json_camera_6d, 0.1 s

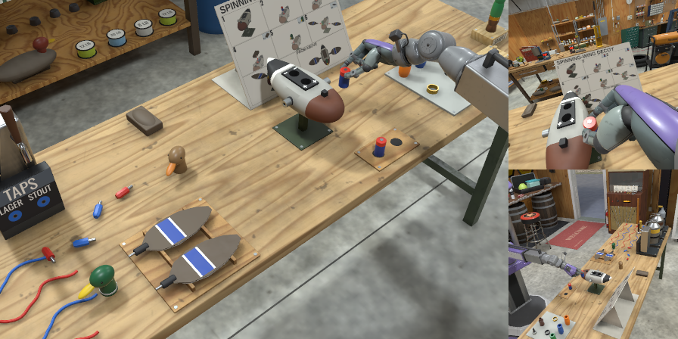R 230 -246 1424, -74 56 37, -17 -69 70, 3, tips 15 30 122, 16 65 123, 7 32 70, -8 28 64, -17 31 56. Base. Camera 1043, -1 -71 -71
{"arm": {"position": [0.230, -0.246, 1.424], "rotation": [-0.647, -0.457, -0.610, -0.172, -0.692, 0.701], "gripper": 0.003, "thumb": [0.015, 0.030, 0.122], "index": [0.016, 0.065, 0.123], "middle": [0.007, 0.032, 0.070], "ring": [-0.008, 0.028, 0.064], "little": [-0.017, 0.031, 0.056]}, "base": [0.000, 0.000, 0.000]}

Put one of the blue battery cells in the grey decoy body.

{"arm": {"position": [0.185, -0.268, 1.412], "rotation": [-0.643, -0.459, -0.613, -0.170, -0.695, 0.699], "gripper": 0.000, "thumb": [0.017, 0.049, 0.115], "index": [0.018, 0.047, 0.118], "middle": [0.007, 0.032, 0.070], "ring": [-0.008, 0.028, 0.064], "little": [-0.017, 0.031, 0.057]}, "base": [0.000, 0.000, 0.000]}
